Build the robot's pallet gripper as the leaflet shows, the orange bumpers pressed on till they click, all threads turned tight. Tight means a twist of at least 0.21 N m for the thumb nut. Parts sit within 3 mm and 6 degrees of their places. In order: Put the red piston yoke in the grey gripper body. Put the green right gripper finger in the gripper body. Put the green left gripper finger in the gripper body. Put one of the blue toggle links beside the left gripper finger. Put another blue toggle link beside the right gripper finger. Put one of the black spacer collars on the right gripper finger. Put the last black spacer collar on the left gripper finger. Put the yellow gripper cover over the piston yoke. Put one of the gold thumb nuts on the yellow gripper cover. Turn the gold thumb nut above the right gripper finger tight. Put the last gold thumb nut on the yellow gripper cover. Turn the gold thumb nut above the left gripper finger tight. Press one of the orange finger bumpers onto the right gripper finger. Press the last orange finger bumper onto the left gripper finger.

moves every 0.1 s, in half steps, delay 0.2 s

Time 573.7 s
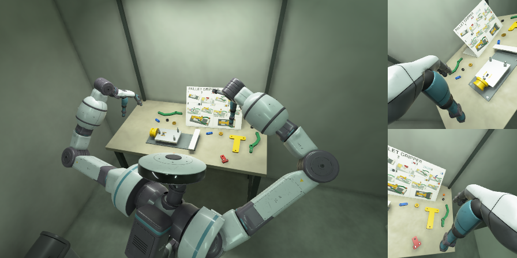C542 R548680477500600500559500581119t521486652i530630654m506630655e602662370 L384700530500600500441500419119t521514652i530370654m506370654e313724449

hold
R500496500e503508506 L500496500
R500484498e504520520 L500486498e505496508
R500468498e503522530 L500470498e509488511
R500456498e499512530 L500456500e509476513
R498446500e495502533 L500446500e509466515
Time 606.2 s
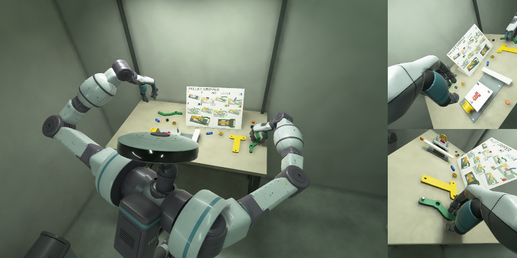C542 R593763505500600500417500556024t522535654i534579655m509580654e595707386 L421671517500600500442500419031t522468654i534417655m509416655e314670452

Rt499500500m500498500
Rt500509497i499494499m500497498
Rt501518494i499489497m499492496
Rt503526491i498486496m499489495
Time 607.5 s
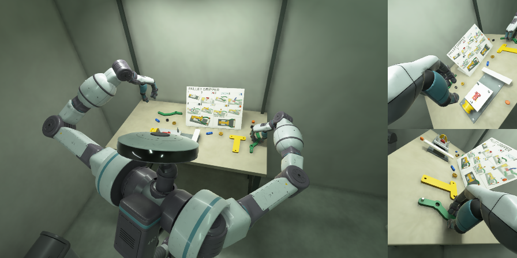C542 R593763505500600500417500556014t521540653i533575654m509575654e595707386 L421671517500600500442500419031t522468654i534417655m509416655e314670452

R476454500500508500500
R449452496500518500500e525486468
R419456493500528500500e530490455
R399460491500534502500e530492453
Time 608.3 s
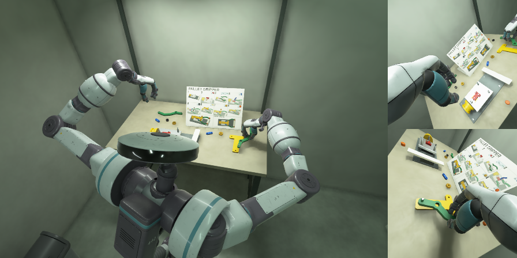C542 R573750504501600499433501574014t521540653i533575654m509575654e601704376 L421672517500600500442500419031t522468654i534417655m509416655e314670452

R369472492502542502500
R371474491500544502500
R369476492500544502500
R371476491500544502500
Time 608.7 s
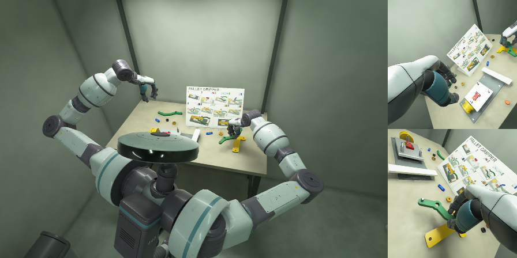C542 R548744502501600500458500591014t521540653i533575654m509575654e603700375 L421671517500600500442500419031t522468654i534417655m509416655e314670452

R371478491500544502500e462490566
R371480491500544502500
R371480491500542500500
R369482492500542500500
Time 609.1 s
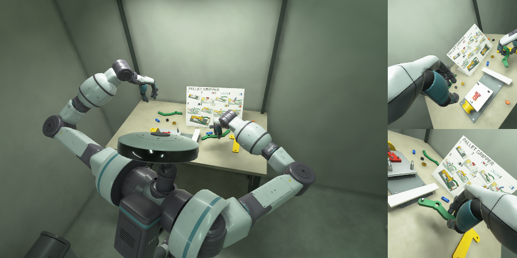C542 R522740501500600500488500599014t521540653i533575654m509575654e597699385 L421672517500600500442500419031t522468654i534417655m509416655e314670452

R369482492500544500500e410492600
R369486492498544500500e401488601
R373488491498544498500e390490600
R377492491498542498500e384496593
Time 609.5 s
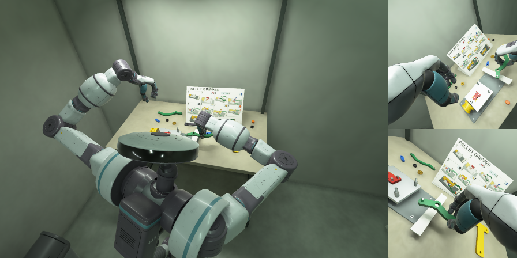C542 R496736499499600501518499598014t521540653i533575654m509575654e583699403 L421671517500600500442500419031t522468654i534417655m509416655e314670452

R389496492498536498500e391488580
R405502494498530498500e406458567
R427512494498524498500e432448548
R449514496500518500500t503524491e447448535
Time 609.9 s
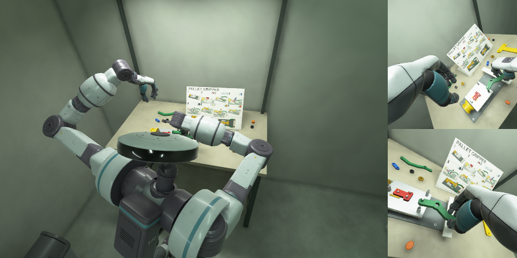C542 R471734498499600501545499589014t521540653i533575654m509575654e562697421 L421671517500600500442500418031t522468654i534417655m509416655e314670452

R474512496500510500500e470470519
hold
R500498500
hold
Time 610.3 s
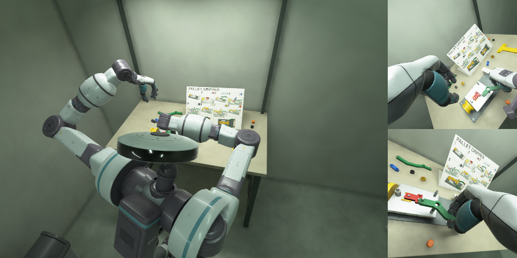C542 R460737497500600501556499583014t522541653i533575654m509575654e551688429 L421672517500600500442500419031t522468654i534417655m509416655e314670452

hold
R500510502
R502518504502498502500
R504518504
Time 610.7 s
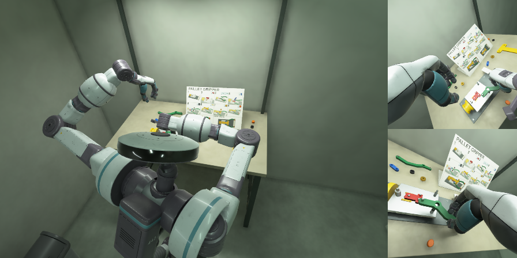C542 R460737497500600501556499583014t522541653i533575654m509575654e551688429 L421672517500600500442500419031t522468654i534417655m509416655e314670452

R504510502
R502508500
R500510500
R500514500
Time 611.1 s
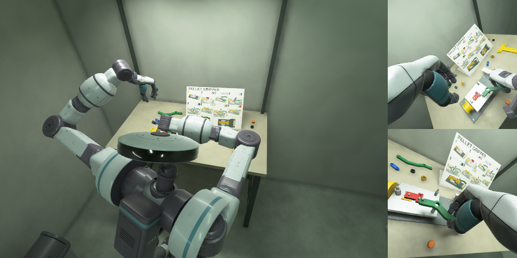C542 R460740498499600502556499583014t522541653i533575654m509575654e551690428 L421672517500600500442500419031t522468654i534417655m509416655e314670452

R500518500
R500520500
R500520500
R500520500
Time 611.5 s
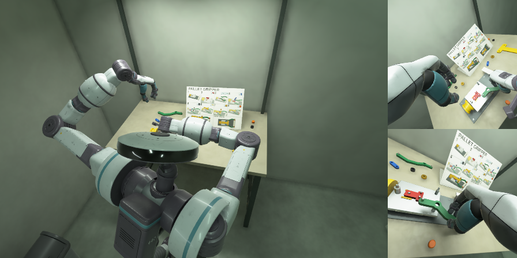C542 R460743497499600502556499583014t522541653i533575654m509575654e551692428 L421672517500600500442500419031t522468654i534417655m509416655e314670452

R500520500e498504500
R500520500
R500518500
R500520500
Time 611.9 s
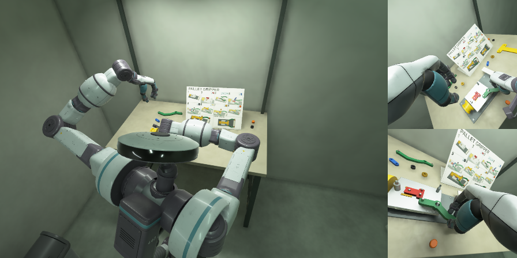C542 R460747498499600502556499583014t522541653i533575654m509575654e551694427 L421672517500600500442500419031t522468654i534417655m509416655e314670452

R500518500
R500514500
hold
hold
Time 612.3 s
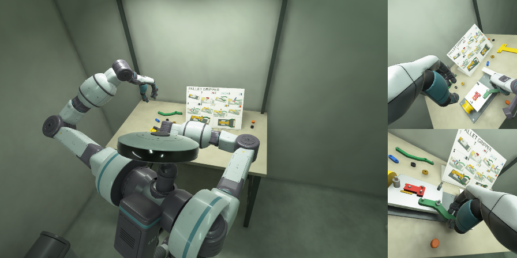C542 R460751498499600502556499583014t522541653i533575654m509575654e551696427 L421672517500600500442500419031t522468654i534417655m509416655e314670452

hold
Rt501512497i499494498m499494498
Rt500499500i500499500m500499500
Ri500501500m500501500
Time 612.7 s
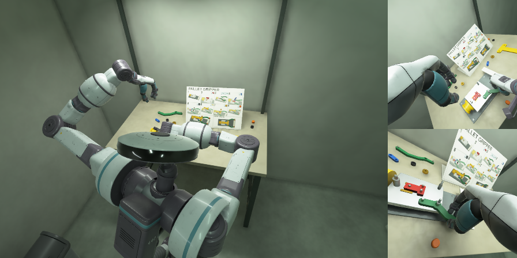C542 R460752498499600502556499583014t522541653i533575654m509575654e551696427 L421672517500600500442500419031t522468654i534417655m509416655e314670452

hold
Rt500500499i500501500m500501500
Ri500501500m500501500
Rt500496500i500505500m500505500
Rt500495501m500506500
Rt500496501m500504500
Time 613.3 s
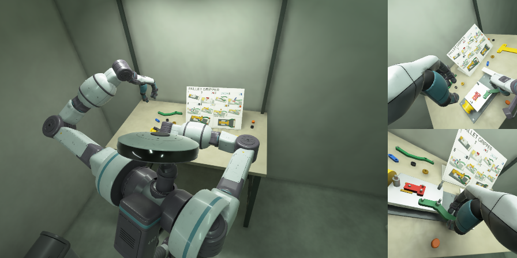C542 R460752498499600502556499583019t522538652i533577655m509577654e551696427 L421672517500600500442500419031t522468654i534417655m509416655e314670452

hold
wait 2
R500480500 L497518514500492500500i500499500m500499500
R504462498 L495538533500482500500
R522448482500498500500i501500500e529468489 L494558549500472500500
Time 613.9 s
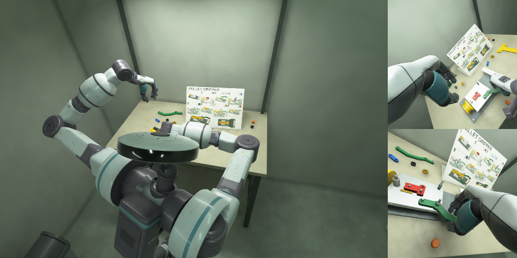C542 R460752498499600502556499583028t521533653i533582655m509582654e551696427 L421672517500600500442500419031t522468654i534417655m509416655e314670452

R547450464500494500500e554466475 L495570561500468500500
R573448445500492500500e582468457 L498582572500466500500
R591450434498490500500e595474441 L503592582502464500500
R600448427498490500500e606472426 L504596588502466502500
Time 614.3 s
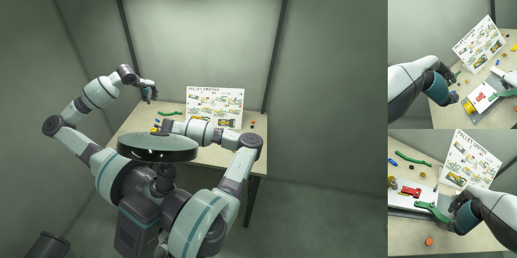C542 R464743494499600502554499584028t522533653i534582655m509582654e557691425 L420681526500600500456500410032t522468654i534416655m509415655e314670452

R604448423498490498500e609470416 L506598590502470502500
R605452418498490498500e606472406 L506600592502472502500
R605452418498490500500e601474397 L508600592502476500500
R605450418498490500500e598472387 L512596593502478500500
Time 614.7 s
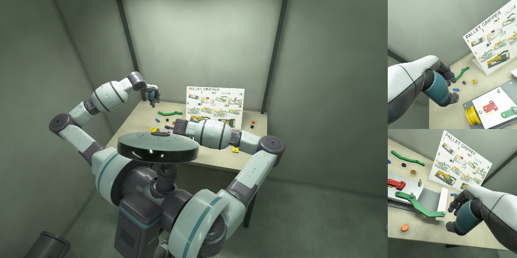C542 R483733480499600502548498588028t522533653i534582655m509582654e577686411 L420700543500600499478499402032t522468654i534416655m509415655e319674459

R605452418498490500500e594474377 L514598593502482502500
R607454418498488498500e587478368 L516596595502484502500
R607454418498488500500e581480354 L518596595502486502500
R605454418498490500500e573478347 L520594593504490500500
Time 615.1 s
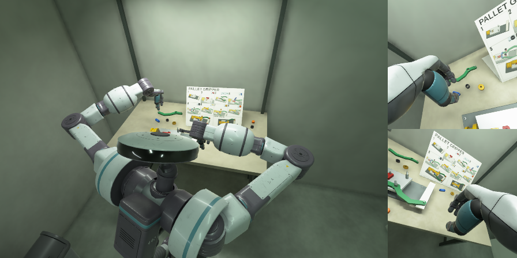C542 R504723464499600503542498591028t522533653i534582655m509582654e597680389 L422719562500600499493499400032t522468654i534416655m509415655e328681468

R605452418498490500500e562480340 L520590589504492500500
R605454418496490500500e551480333 L517582581
R607456418496488500500e539486326 L518572573502496502500
R607454418498488500500e525488323 L515556561
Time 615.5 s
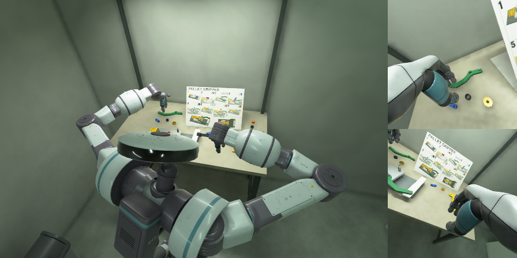C542 R525713448499600502535498594028t522533653i534582655m509582654e612676359 L425738580500600499501499400032t522468654i534416655m509415655e339690477

R607456418500490500500e512494322 L514546545
R605454418500490500500e499490325 L506526526
R605454418498490500500e487488330 L503510510
R605454418498490500500
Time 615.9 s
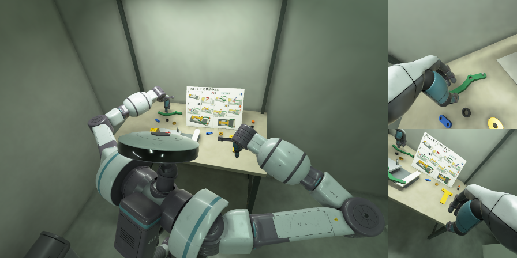C542 R546705431499600501527499596028t522533653i534582655m509582654e618674323 L428750593500600499503499400032t522468654i534416655m509415655e349697483

R605454418498490500500
R605456418498488500500
R605456420498488500500
R605456420500490500500
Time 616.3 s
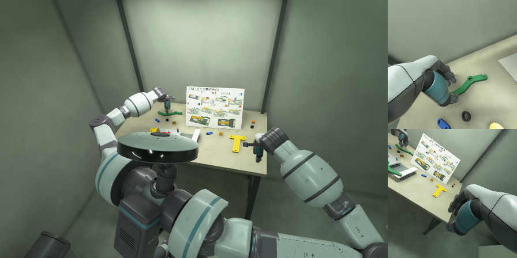C542 R567695415499600501520499598028t522533653i534582655m509582654e614673290 L429752594500600500503500400032t522468654i534416655m509415655e350698484

R605456420500490500500
R605456418498490498500
R605456420498490498500
R604456423498490500500
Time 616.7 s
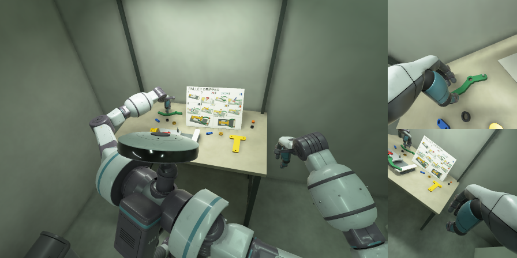C542 R588686398499600501512499599028t522533653i534582655m509582654e605673267 L429752594500600500503500400032t522468654i534416655m509415655e350698484

R600458425498490500500
R590464430498490500500
R579468439498492498500
R564476452498494498500
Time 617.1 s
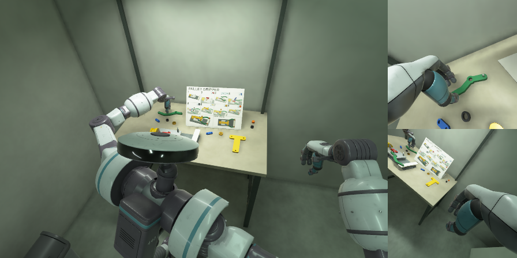C542 R608678382499600501505499600028t522533653i534582655m509582654e598673255 L429752594500600500503500400032t522468654i534416655m509415655e350698484

R547480466
R526490482498498500500
hold
hold
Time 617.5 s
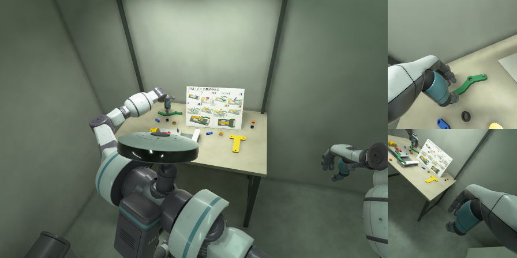C542 R622672371500600501500499600028t522533653i534582655m509582654e596672252 L429752594500600500503500400032t522468654i534416655m509415655e350698484

hold
hold
L500514504
L499530506500498500500
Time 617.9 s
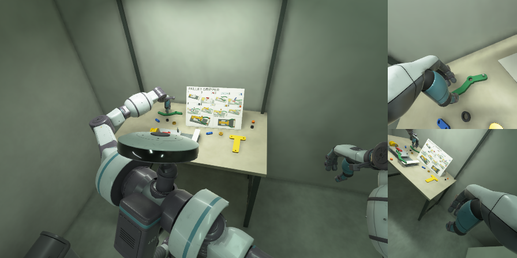C542 R623672371500600500500500600028t522533653i534582655m509582654e596672252 L429752594500600500503500400032t522468654i534416655m509415655e350698484

L498544504
L500542504
L500534502
L500524500
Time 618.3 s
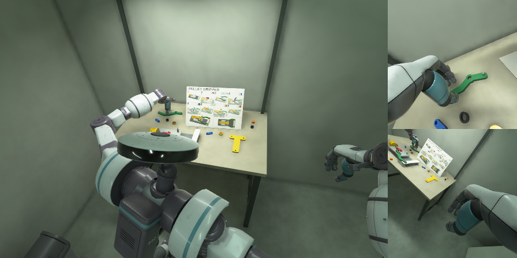C542 R623672371500600500500500600028t522533653i534582655m509582654e596672252 L429757595500600500504500400032t522468654i534416655m509415655e351699484

L500516498
L502510500
Le498492500
Lt500501500
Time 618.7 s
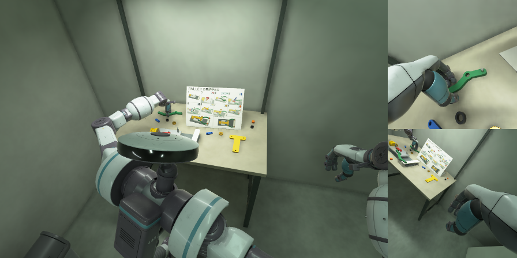C542 R623672371500600500500500600028t522533653i534582655m509582654e596672252 L429762595500600500503500400032t521468653i534416655m509415655e351701484

hold
hold
L500504500
L500502500
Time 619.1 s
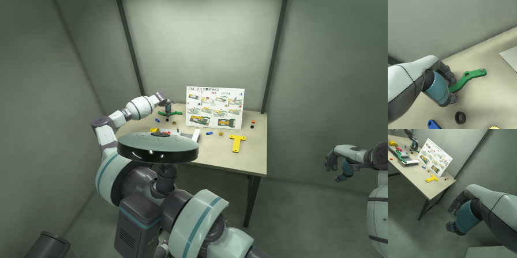C542 R623672371500600500500500600028t522533653i534582655m509582654e596672252 L429762595500600500503500400032t521468653i534416655m509415655e351700484

Lt501501500
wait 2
Lt500497500i500504500m500504500
Lt500495500i500505500m500505500
Li500506500m500505500
Lt500496500i500506500m500506500
Lt500496500i500506500m500505500
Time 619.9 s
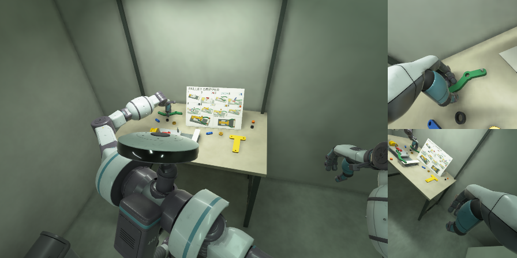C542 R623672371500600500500500600028t522533653i534582655m509582654e596672252 L429762595500600500503500400025t521466653i534420655m509419655e351700484

Lt500496500i500501500m500506500
Lt500495500m500506500
Lt500496499i500504499m500502499
Lt501486496i499509498m499506497
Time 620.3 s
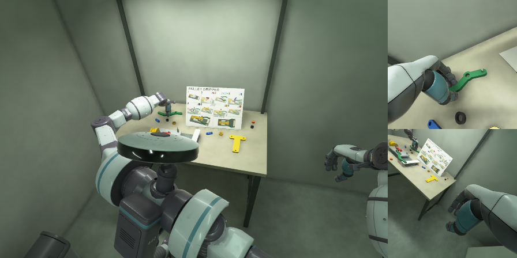C542 R623672371500600500500500600028t522533653i534582655m509582654e596672252 L429762595500600500504500400018t521463654i534424655m509425655e351700484

Lt502477492i498513496m499510494
Lt503474491i498513495m499512494
Lt503474491i498514495m499513494
hold
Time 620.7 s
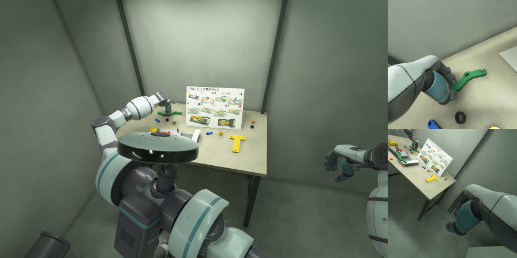C542 R623672371500600500500500600028t522533653i534582655m509582654e596672252 L429762595500600500504500400014t521461653i534426655m509426654e351700484

hold
L500484500
L500462498
L501436490502508500500
L504424476500518500500
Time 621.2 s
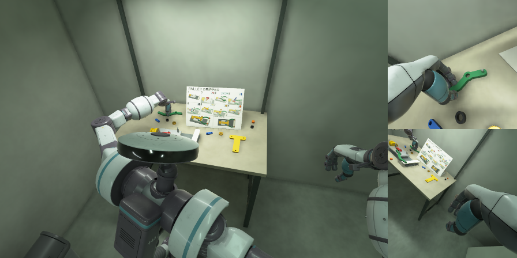C542 R623672371500600500500500600028t522533653i534582655m509582654e596672252 L429760595500600500504500400014t521460653i534426655m509426654e351700484

L509422447500536500500
L516428426500554500500
L516440412500566500500
L520452410498572498500
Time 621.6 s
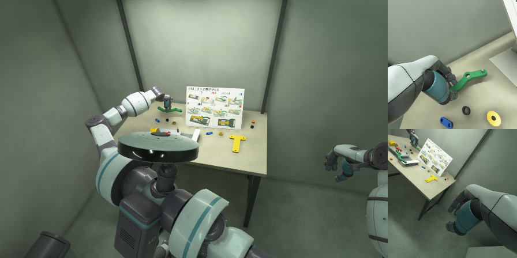C542 R623672371499600500500500600028t522533653i534582655m509582654e596672252 L430746588499600501486501401014t521460653i534426655m509426654e346695482

L522462414496574498500
L525470417496574498500
L525474423498574498500
L526478427498574498500
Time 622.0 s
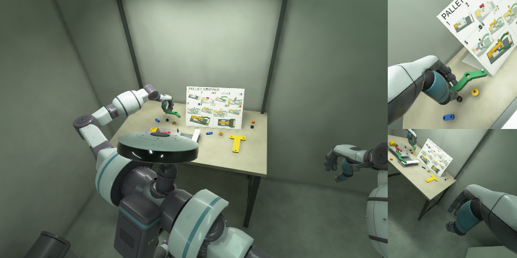C542 R623672371500600500500500600028t522533653i534582655m509582654e596672252 L434737571499600501441500419014t521460653i534426655m509426654e335689474

L526482431496574498500e500496500
L530484435496574498500e511502509
L533486441496574498500e522508518
L533490445496574500500
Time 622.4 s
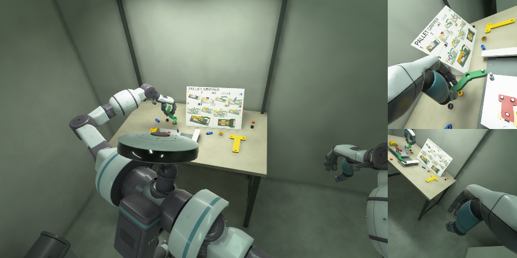C542 R623672371500600500500500600028t522533653i534582655m509582654e596672252 L439733556499600501409500458014t521461653i534426655m509426654e332686472

L534490451498572500500
L536492455498572500500
L537494461496574500500
L539496464496574500500
